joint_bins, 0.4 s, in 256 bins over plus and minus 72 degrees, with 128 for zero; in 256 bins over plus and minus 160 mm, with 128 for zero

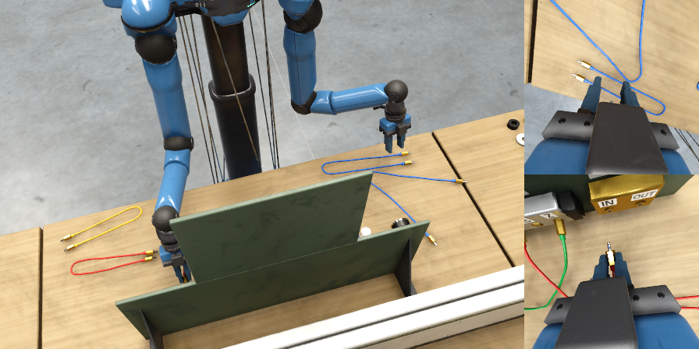R joints 14 6 99 6 -81 -14, 557 -306 86, 43 1 -90, 2 -100 0, 15. L joints 59 -4 122 12 -107 -44, 297 491 133, 26 4 -96, 18 -98 0, 37. Torso joints 833. Base. Camera 1206 -141 1473, -56 10 -82, 24 97 -6

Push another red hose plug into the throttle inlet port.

126 135 113 127 136 129 0 128 128 128 128 128 128 102 128 128 128 128
